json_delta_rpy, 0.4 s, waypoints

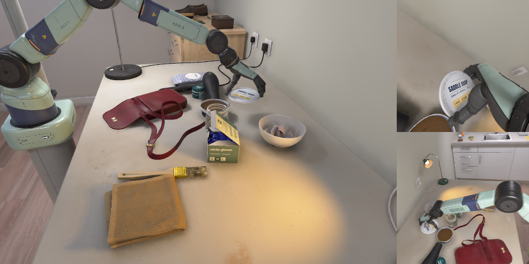R 177 773 95, 3 5 -100, 28 96 5, 96, tips 15 -24 116, 21 108 123, 5 110 124, -12 105 122, -28 102 104. Camera 947 318 497, -79 27 -56, 32 95 0

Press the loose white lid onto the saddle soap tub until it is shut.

{"arm": {"position": {"x": -21.3, "y": -88.9, "z": 41.1}, "rotation": {"roll": 1.8, "pitch": 0.0, "yaw": 0.5}, "thumb": {"thumb_x": 0.0, "thumb_y": 3.0, "thumb_z": 2.0}, "index": {"index_x": -0.2, "index_y": -2.7, "index_z": 1.4}, "middle": {"middle_x": -1.0, "middle_y": -2.0, "middle_z": 1.0}, "ring": {"ring_x": 0.0, "ring_y": 1.0, "ring_z": 0.0}, "little": {"little_x": 0.0, "little_y": 0.0, "little_z": 0.2}}}
